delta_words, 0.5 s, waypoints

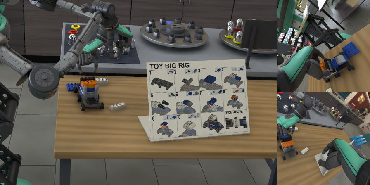R -29 673 1620, 0 100 0, 61 0 79, 11, tips 15 27 125, 15 63 125, 6 43 74, -10 40 66, -21 39 60. L -148 843 1815, 9 95 -29, 93 2 35, 28, tips 14 -18 125, 15 -78 126, 6 -44 74, -10 -40 66, -22 -39 59. Base. Camera 969, 4 46 89, 100 -8 0

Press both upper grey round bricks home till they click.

R left 41 down 86 away 47 ccw 18 close 11t501512498i502490497m500501499r500500499l500500499 L left 19 down 26 away 31 tipnear 6 cw 2 tipright 3 close 1t500500500i500501500m500500500r500500500l500500500 B500500500
